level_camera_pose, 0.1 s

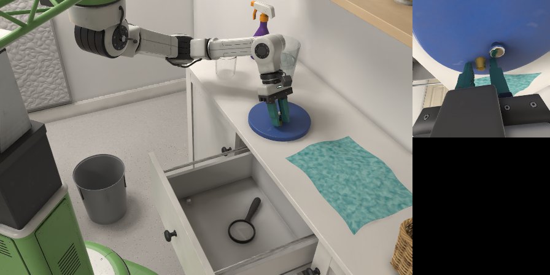R 232 776 1007, 24 89 -39, 85 1 53, 29. Camera 1038, 0 64 77, 100 0 0
R558694502524589461585501553029

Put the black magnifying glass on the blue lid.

R557690502524589462585500553029
